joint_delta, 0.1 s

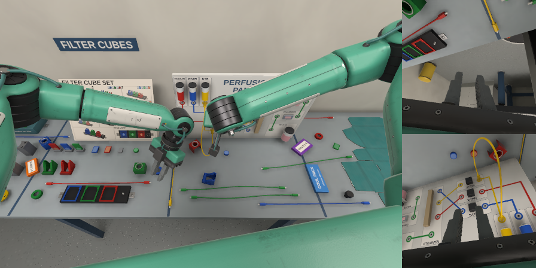R joints 100 35 -116 126 -130 83 -63, 542 -158 277, 55 -18 -81, 31 95 0, 22. L joints 90 11 -119 95 -75 93 33, 443 85 178, -36 48 -80, -76 -65 -5, 22. Torso joints 776. Base. Camera 132 -14 761, 62 -10 -78, -17 -99 0

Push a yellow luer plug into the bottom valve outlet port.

R491483494495485498511500 L462523518495510476574500 B500500500
